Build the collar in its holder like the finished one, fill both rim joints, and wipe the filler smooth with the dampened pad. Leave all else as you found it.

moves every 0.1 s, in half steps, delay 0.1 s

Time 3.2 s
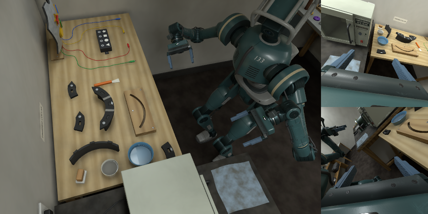C555 R545742491519539410410543500110e578765583 L593721376415548479474497597110e682754372

hold
R500496500 L500496500
R500484500e500484500 L500484500e500484500
R500468500e500466500 L500468500e500468500
R500454500e497456501 L500452500e499454497
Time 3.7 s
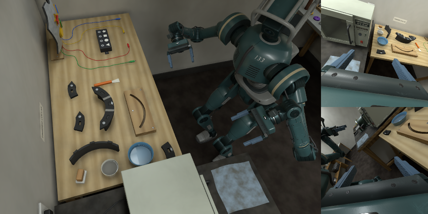C555 R545739491519539410410543500110e578764583 L593718376415548479474497597110e682753371

R500448500e494454499 L500448500e497446492
R500452500e496456500 L500454500e500452496
R500458500e500458500 L500460500e500460500
R500460500e502460501 L500460500e499462502
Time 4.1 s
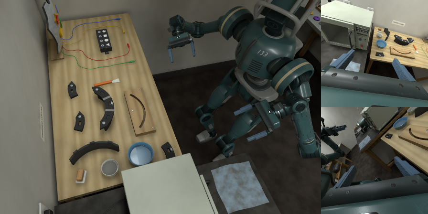C555 R545729491518539410410543500110e577754583 L593708376415548479474497597110e682742370

R500460500e503460499 L500458500e500460500
R500460500e503460499 L500458500e502458501
R500460500e503458499 L500460500e501460503
R500468500e506460501 L500468500e503468508
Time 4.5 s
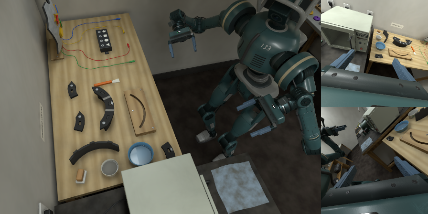C555 R545719491518539410410543500110e577743583 L593698376415548479474497597110e682731370

R500482500e506474501 L500482500e503484508
hold
hold
hold
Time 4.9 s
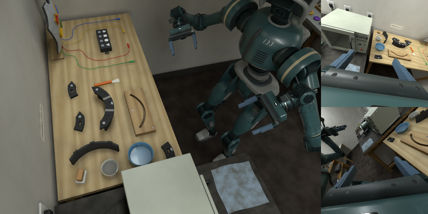C555 R545717491519539410410543500110e579740583 L593696376415548479474497597110e683729372

hold
B501499499
B507496491
B518490477
B530483462
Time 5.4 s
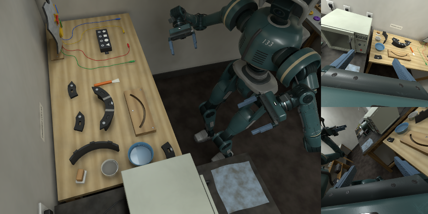C555 R544717492518539410410543501110e578740584 L592695377414548480475497597110e680729371

B540476449
B547471439
B551468433
B553467431
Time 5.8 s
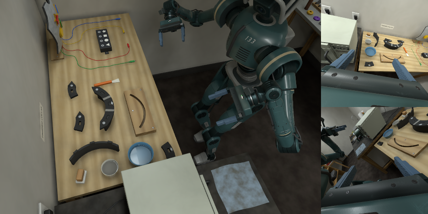C555 R527717508505540408411543514110e573740594 L557696388413548492489497599110e645729370

B552468432
B548470437
B542474445
B533480457
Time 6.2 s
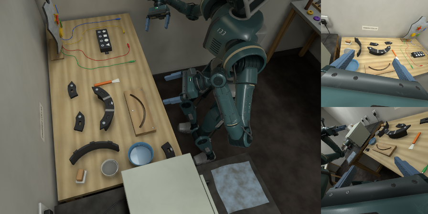C555 R504717539485539409416543533110e569740614 L508696415413548511511497599110e585729379

B522487471
B510494487
hold
hold
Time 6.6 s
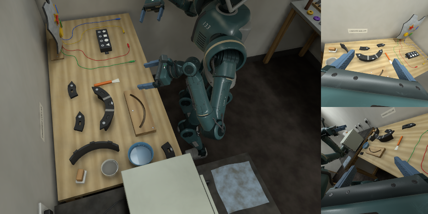C555 R499717551478539411419543539110e569740619 L493696426414548517518497598110e572729383

hold
hold
hold
hold
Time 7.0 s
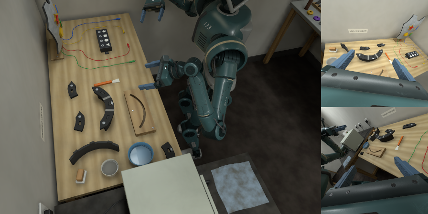C555 R499717550478539411418543539110e569740619 L494696426414548517518497598110e573729383

L487518489498496486500
L473538478495492473484
L465548472494490466500
L466550470495490464460
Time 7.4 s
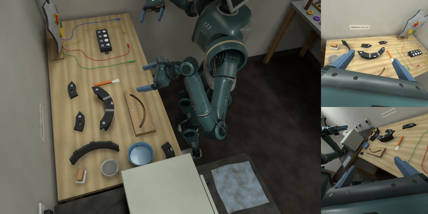C555 R499717550478539411418543539110e569740619 L491699423419556514515497599108e572724381

L463552466495488464460e473458487
L458556464496488467460e462476499
L451562460498486468463e455492509
L446568456498484468500e449504517
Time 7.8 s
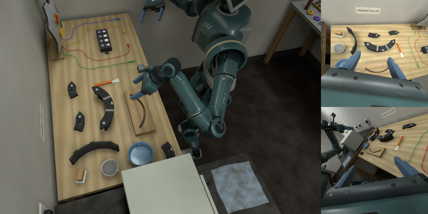C555 R499717550478539411418543539110e569740619 L483711417435576506507498600072e566716378

L442570456500484473500
L438572454501482480500
L436572453499482488500
L434570452500482496500
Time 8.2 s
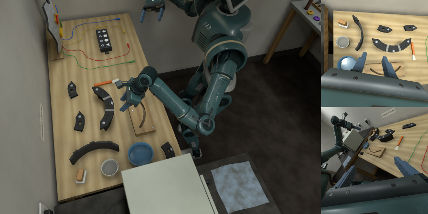C555 R499717550478539411418543539110e569740619 L469728405452588498492498600044e555718383

L432570453498482504500
L432570453496482512500
L431572455495482520500
L431574455493482523500
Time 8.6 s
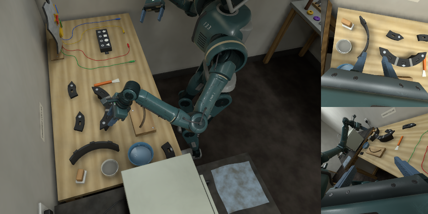C555 R499717550478539411418543539110e569740619 L455743395450586490479499598044e551723388

L438570458491484527500
L445564462490486529500
L459550471492488525500
L471534481495492520500
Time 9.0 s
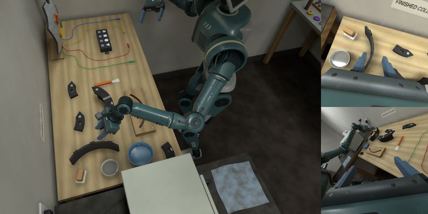C555 R499717550478539411418543539110e569740619 L442757387438575479469501595044e550729392

L484518492
hold
hold
hold
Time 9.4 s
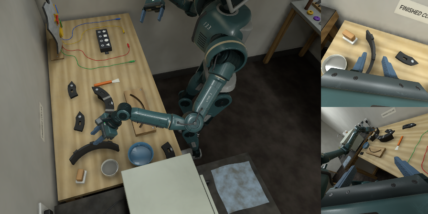C555 R499717550478539411418543539110e569740619 L439761385434571476466500594044e550731393

L490524497499500502496
L479546494499500502494
L479554497
L486544497
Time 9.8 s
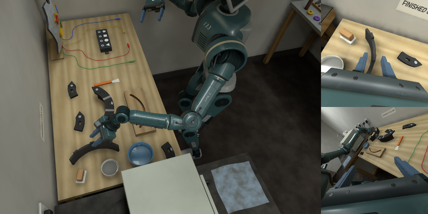C555 R499717550478539411418543539110e569740619 L436767385433570476466500594038e549732395

L490538497
L493532496
L496520498
L500506500500500500497
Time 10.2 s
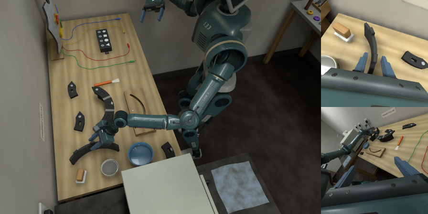C555 R499717550478539411418543539110e569740619 L434775384433570476466500594038e547734399

hold
L500500500500500500473
hold
hold
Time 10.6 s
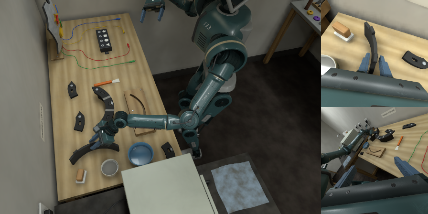C555 R499717550478539411418543539110e569740619 L435775384433570476466500594022e547734399

hold
hold
hold
L500496500500500500497
L500482500
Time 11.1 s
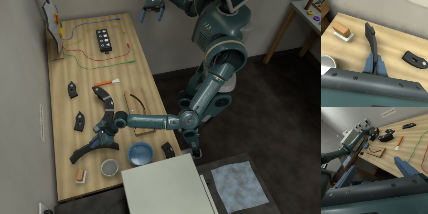C555 R499717550478539411418543539110e569740619 L435775384433570476466500594010e547734399

L500466500
L500464500
L500470500
L501484498
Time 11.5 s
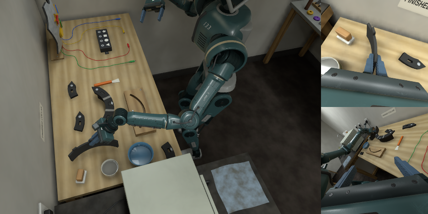C555 R499717550478539411418543539110e569740619 L434769384433570476466500594008e547732397

hold
hold
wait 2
L504466506500504500500
L511432514500510500500
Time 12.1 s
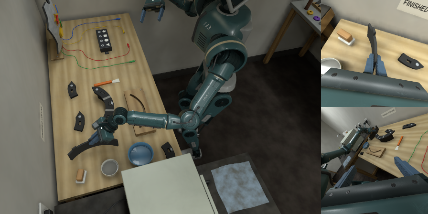C555 R499717550478539411418543539110e569740619 L435767384433570476467500594008e547731396

L523410525497520501500e521480470
L535416537497530501500
L541428547496536498500
L544444551496538498500
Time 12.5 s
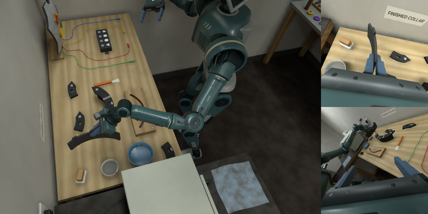C555 R499717550478539411418543539110e569740619 L440749390430570487483501598008e553726389

L546460552496540500500
L548470553497540501500
L548476553497540501500
L547480550497540501500
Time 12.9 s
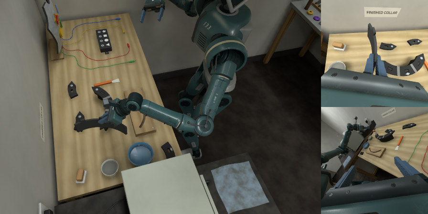C555 R499717550478539411418543539110e569740619 L450741401428570505511504599008e562722382

L549486551496540500500
L549490551497540501500
L548496553497540501500
L549498551497540501500
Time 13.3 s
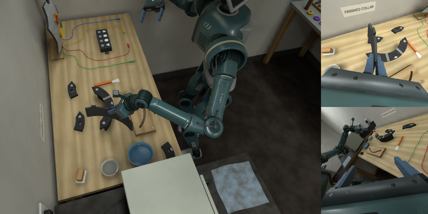C555 R499717550478539411418543539110e569740619 L461738412432569524539507592008e569717378

L549502551497540501500
L549506549497540501500
L551510550497540501500
L549514549497538501500
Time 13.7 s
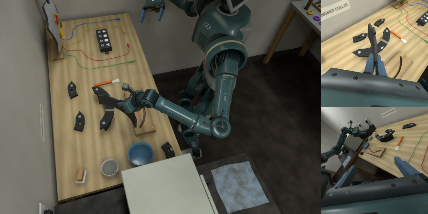C555 R499717550478539411418543539110e569740619 L470739421439570539561509579008e573715376

L551518550498538504500
L551524550498540504500
L552532548499540502500
L550540547497540501500
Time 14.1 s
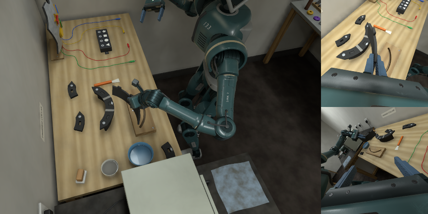C555 R499717550478539411418543539110e569740619 L481742432451569553580512558008e577713375

L549550544498536504500
L545560540499532502500
L536564531499526502500
L522564522499518502500
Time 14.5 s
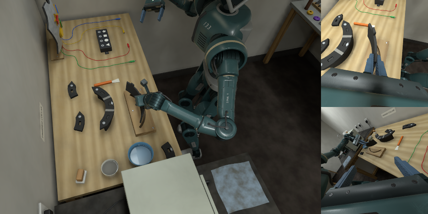C555 R499717550478539411418543539110e569740619 L492753441466569564593514535008e580717376

L513556513500512500500
L508546506
L504526502500502500500
hold
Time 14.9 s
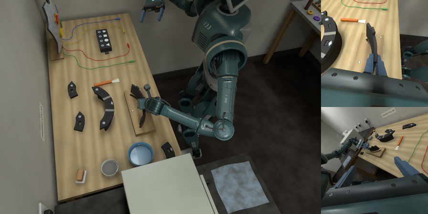C555 R499717550478539411418543539110e569740619 L496765445472569567596515525009e580723379

hold
hold
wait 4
L503504499498498499495
L504508500
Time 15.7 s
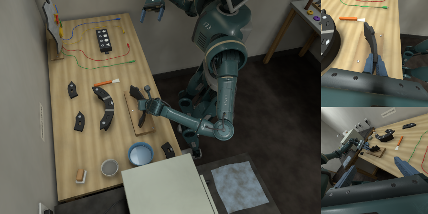C555 R499717550478539411418543539110e569740619 L496766445472569567596515525010e580723379

L504510500
L500510500
L500508500
L500504500
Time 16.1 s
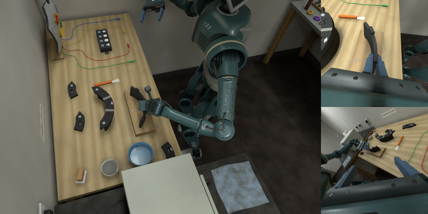C555 R499717550478539411418543539110e569740619 L496767445471570566595515526010e581724379

L504502502498500499500
L505502503497500496500
L501502503497500487500
L493502501497498479500
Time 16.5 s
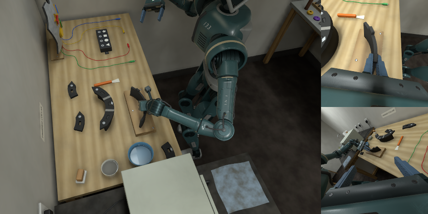C555 R499717550478539411418543539110e569740619 L497768445472571565596514526010e581724379

L491502505500496482500
L495504506503494490500
L497506501506496496500
L499508497512500499500
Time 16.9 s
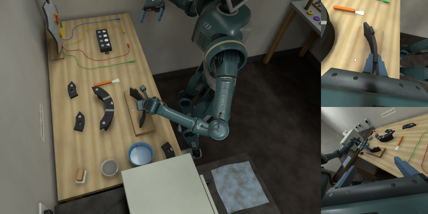C555 R499717550478539411418543539110e569740619 L495769446479574564596503528010e576726381

L498516495
L498520495504502500500
L499520497500502500500
L500520500
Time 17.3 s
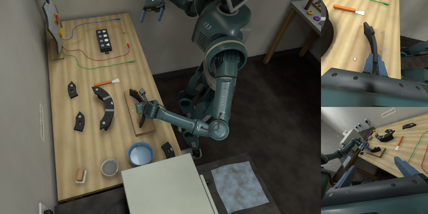C555 R499717550478539411418543539110e569740619 L495772445480570569596500528010e577728382

L498522499
L500528500498500499500
L500528500
hold
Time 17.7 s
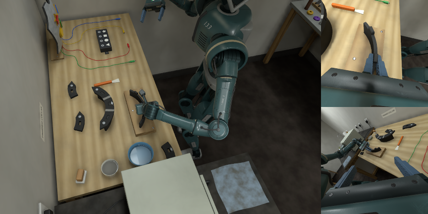C555 R500717550478539411418543539110e569740619 L495773445480570569596501527010e576728383

hold
L498516499
L500506500
L499498497
L499492497500500500500
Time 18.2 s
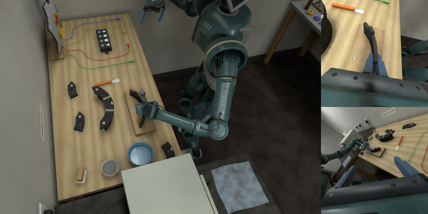C555 R499717550478539411418543539110e569740619 L495773445480570569596500527010e577728382

hold
hold
L499494497500500500530
hold
L499476497
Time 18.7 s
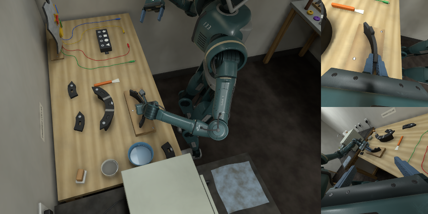C555 R499717550478539411418543539110e569740619 L495773445480570569596500527012e577728382

L500458500
L501444503
L502440501
L500450500
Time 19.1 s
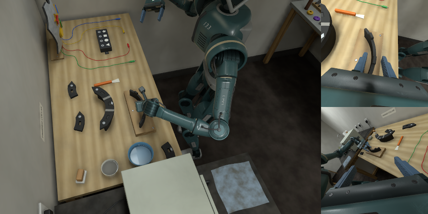C555 R499717550478539411418543539110e569740619 L495763445480570569596500527040e576723380

L500464500
hold
L500494500
hold
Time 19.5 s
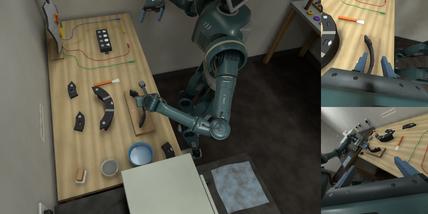C555 R499717550478539411418543539110e569740619 L495757445480570568596500527040e575721379

hold
hold
hold
L500502500
hold
L500502500
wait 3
B500500502
B501499509
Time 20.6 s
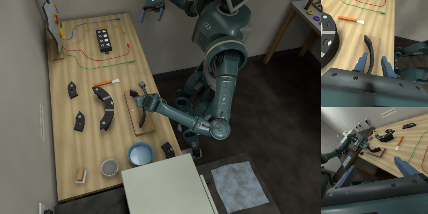C555 R499717550478539411418543539110e569740619 L495757445480570569596500527040e576722379

B502497518
B503496528
B505495537
B506493546
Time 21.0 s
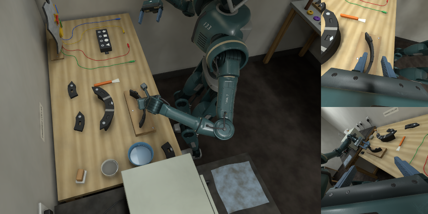C555 R497717546482539410417543535110e563740618 L497757441477570568595500532040e581722379

B507492553
B508491560
B509490566
B509490572
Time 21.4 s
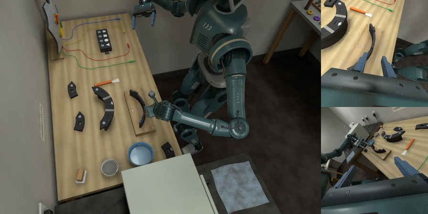C555 R489717534497539408412543522110e543740615 L505757430467570563589500546040e597722381

B510489576
B511489579
B511488581
B511488583
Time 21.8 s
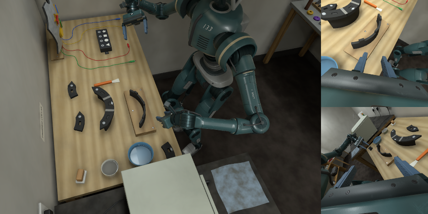C555 R480717513517539410410543502110e515740605 L520757416454570554576500565040e620722389

B511488583
B511489581
B511489578
B510489576
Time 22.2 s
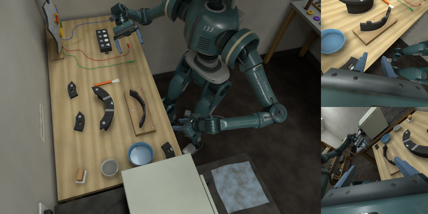C555 R477717490539539417412543480110e489740587 L539757405442570541558500581040e643722403

B509490571
B509491565
B508492559
B507493551
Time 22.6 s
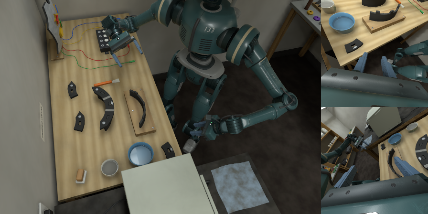C555 R479717466557539428419543460110e466740561 L559757398434570527538500593040e662722423

B505494543
B504495534
B503496526
B502497516
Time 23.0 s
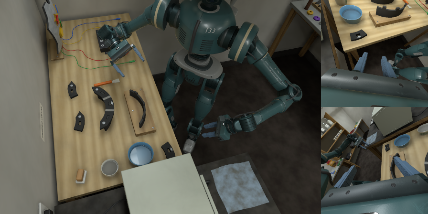C555 R482717456565539435424543451110e460740551 L569757397431570519527500596040e668722431

hold
hold
hold
hold
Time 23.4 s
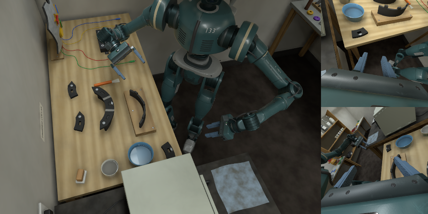C555 R483717454566539436426543449110e458740548 L572757397431570517524500597040e669722434

hold
R478510496508510506500
R455520491518522513500
R445524489523526516500
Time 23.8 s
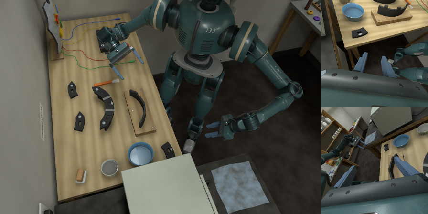C555 R480718453562544435422542454110e457739549 L572757397431570517525500597040e669722434

R444524490522526515500
R446524491522528513500
R447522494523528512486
R447520494524528510500
